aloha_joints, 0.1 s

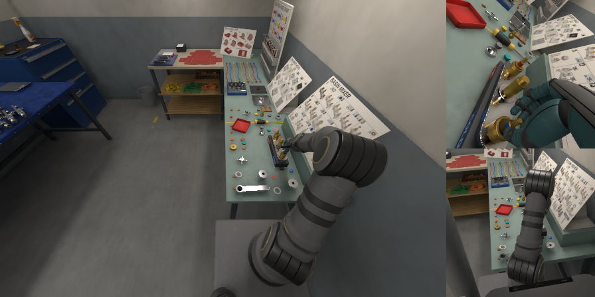R joints 32 24 9 113 18 5 -24, 513 -170 905, 3 1 -100, 95 -31 3, 17, tips 13 25 104, 20 54 105, 5 54 105. Torso joints 548. Base. Head 0 50. Camera 17 158 1516, 64 0 -77, 0 -100 0
[0.555, 0.428, 0.156, 1.967, 0.310, 0.090, -0.417, 0.21, 0.013, 0.025, 0.104, 0.020, 0.054, 0.105, 0.005, 0.054, 0.105, 0.548, 0.000, 0.000, 0.000, -0.001, 0.873]

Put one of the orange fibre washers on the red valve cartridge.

[0.515, 0.366, 0.109, 1.956, 0.299, 0.163, -0.388, 0.21, 0.013, 0.024, 0.104, 0.020, 0.054, 0.105, 0.005, 0.055, 0.105, 0.548, 0.000, 0.000, 0.000, -0.001, 0.873]
